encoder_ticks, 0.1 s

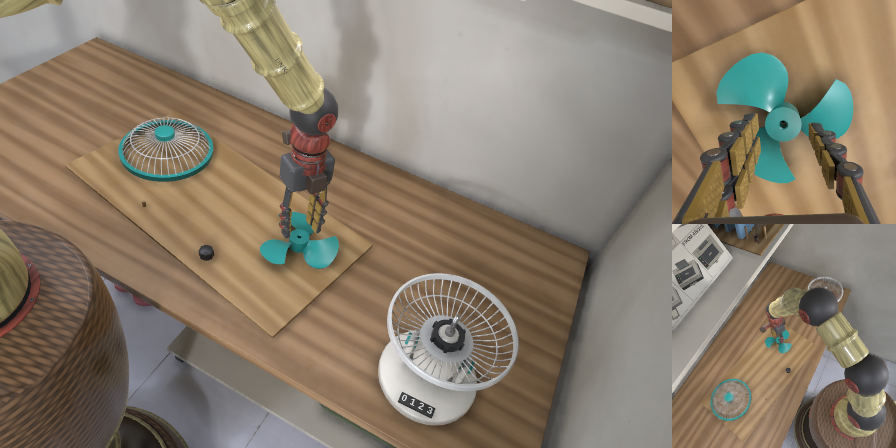R joints 39 23 37 87 0 34 94, 465 -356 74, -1 1 -100, -73 68 1, 51. Torso joints 265. Camera -257 -541 866, 68 11 -72, 28 -95 12
2495,2309,2466,3042,2044,2430,3119,51,265

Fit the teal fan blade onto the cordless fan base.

2495,2318,2450,3053,2045,2426,3119,51,265
